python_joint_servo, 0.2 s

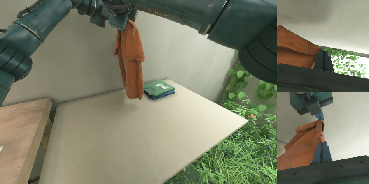R joints 123 -12 -83 56 -132 68 -1, 592 168 442, 96 20 -19, 25 -33 91, 3. L joints 114 33 -75 45 100 -53 -113, 720 261 449, 86 -42 -28, 19 -26 95, 3. Torso joints 268. Base. Head 12 30. Camera 118 19 401, 85 18 -50, 21 -98 0
right.servo_j([2.148, -0.215, -1.453, 0.978, -2.309, 1.188, -0.013])
right.gripper.move(0.003)
left.servo_j([1.997, 0.580, -1.306, 0.783, 1.752, -0.919, -1.966])
left.gripper.move(0.003)
torso.move(0.268)
base.move(0.000, 0.000, 0.000)
head.move(0.210, 0.524)

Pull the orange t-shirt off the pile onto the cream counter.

right.servo_j([2.169, -0.201, -1.438, 1.039, -2.298, 1.298, 0.081])
right.gripper.move(0.001)
left.servo_j([1.995, 0.570, -1.280, 0.803, 1.777, -0.965, -2.001])
left.gripper.move(0.001)
head.move(0.208, 0.524)
